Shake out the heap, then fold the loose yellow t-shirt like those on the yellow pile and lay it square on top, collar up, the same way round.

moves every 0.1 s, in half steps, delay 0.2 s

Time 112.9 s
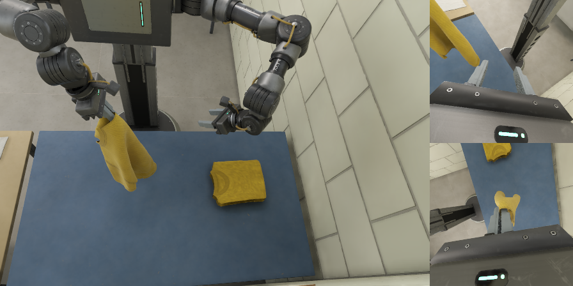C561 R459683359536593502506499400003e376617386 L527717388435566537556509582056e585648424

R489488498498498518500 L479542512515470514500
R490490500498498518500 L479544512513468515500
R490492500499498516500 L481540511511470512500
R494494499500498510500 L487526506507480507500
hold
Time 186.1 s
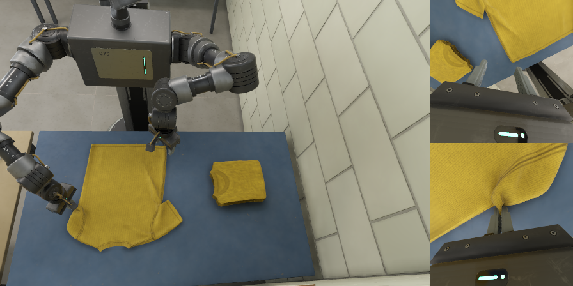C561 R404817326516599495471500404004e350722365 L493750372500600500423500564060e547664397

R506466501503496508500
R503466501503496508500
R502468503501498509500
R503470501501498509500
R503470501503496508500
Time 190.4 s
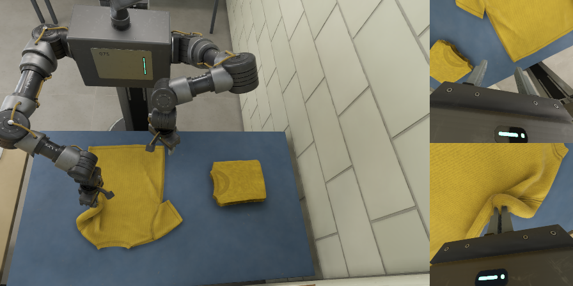C561 R426811328496597475484475405004e377717360 L493750371500600500423500564060e547664397

hold
R500500500
hold
hold
hold
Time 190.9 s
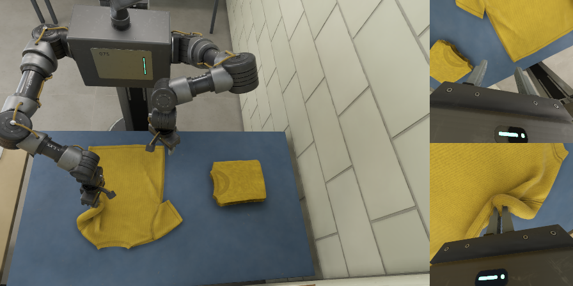C561 R427811328495597474484474405013e378717359 L493750371500600500423500564060e547664397

R500500500500500500515
hold
hold
hold
R500500500502500499500
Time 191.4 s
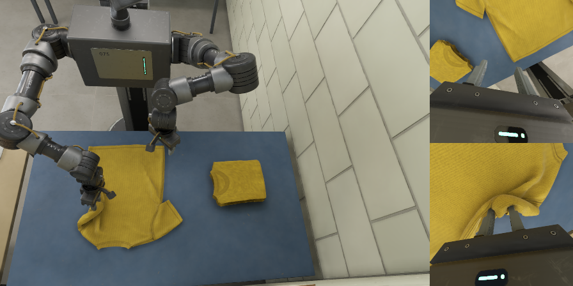C561 R427811328495597474484474405030e378717359 L493750371500600500423500564060e547664397

R498498501505492497500
R497494499510484493504
R494488499512478492500
R492484496514478493505
R485478493514478493500e471480503
R483474490513478491500e473476504
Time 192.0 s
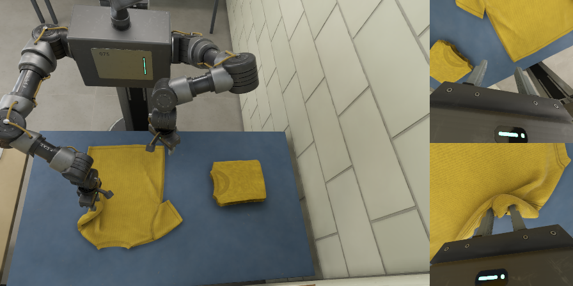C561 R426810328501598480492480402034e374716360 L493750371500600500423500564060e547664397

R478468489512480492500
R475464488512480492503
R469462487513480494500
R469456483513478494500
R466452482514478493500
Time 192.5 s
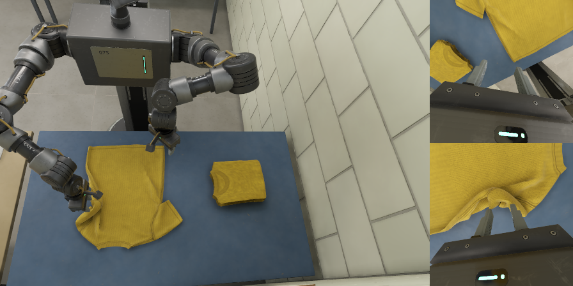C561 R422803326511599492509491401038e366710361 L493750371500600500423500564060e547663396

R467454484512480492500
R478468489508488494500
R489488495503496498503
hold
hold
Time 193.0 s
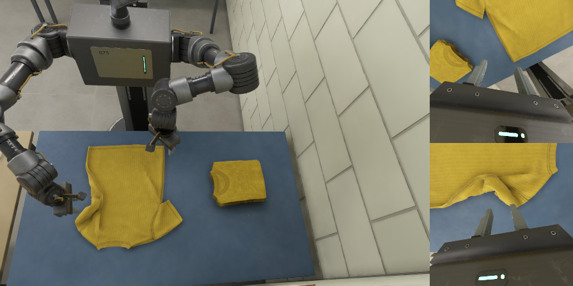C561 R414792322517598505526500403038e362704362 L493750371500600500423500564060e547663396

hold
hold
hold
R503518505503500493490
R506534508504500488480
R506542508506500484500
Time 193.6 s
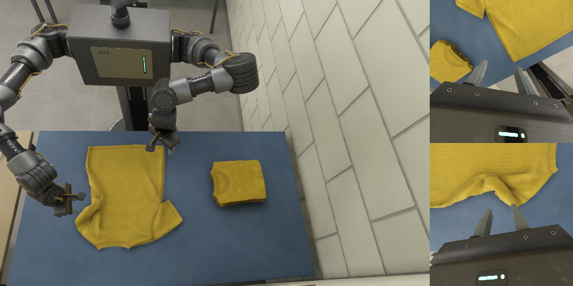C561 R414793322518598505526500403041e362704362 L493750371500600500423500564060e547663396

R507540507505500482478
R510538508504500481500
R511536509504500481488
R510532508505500482500
R512530507505500482500
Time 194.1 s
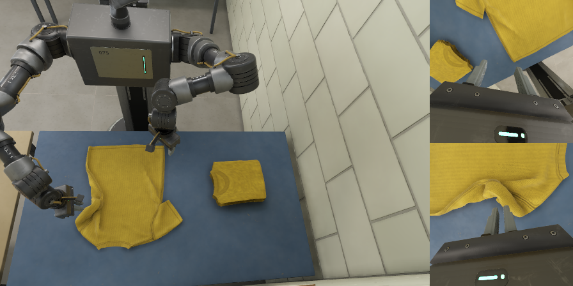C561 R416803324532594509526500403005e357713363 L493750371500600500423500564060e547663396

R513530505
R513530505
R516526506
R518524505500500500500
R515522504
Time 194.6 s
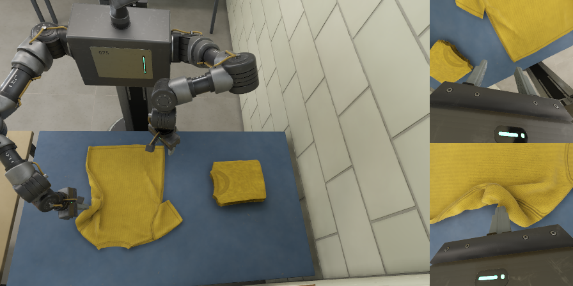C561 R419810325541591511526500403000e355722363 L493750371500600500423500564060e547663396

R512522504
R508518502
R506514501
R503512501
R501516502
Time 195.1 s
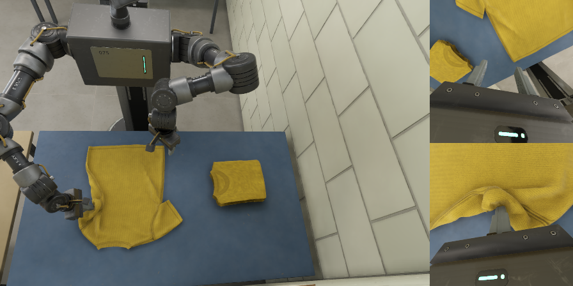C561 R422816326541591511526500403000e358726363 L493750371500600500423500564060e547663396

R501516502
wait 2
R501510502
R501506502
hold
R498506501
